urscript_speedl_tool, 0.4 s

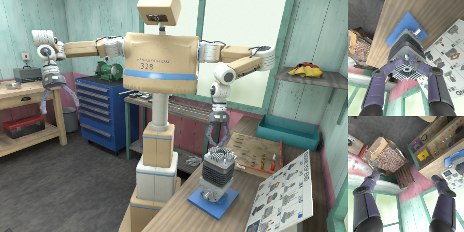R -475 307 826, 30 89 -34, 94 -22 25, 120, tips 0 -68 146, 0 68 147. L 217 423 780, 3 96 -27, 100 0 8, 10, tips 0 14 146, 0 -13 146. Base. Camera 1519, 2 36 93, 100 -6 0

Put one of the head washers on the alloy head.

speedl(in_tool([-0.001, 0.000, 0.001, 0.00, 0.00, 0.00]), a=5) # right
rq_move(13) # right
set_thumb([0.000, 0.000, 0.000]) # right
set_index([0.000, 0.000, 0.000]) # right
speedl(in_tool([0.045, 0.037, -0.064, 0.00, 0.06, -0.21]), a=5) # left
rq_move(223) # left
set_thumb([0.000, 0.000, 0.000]) # left
set_index([0.000, 0.002, 0.001]) # left
set_base([0.000, 0.000, 0.000])
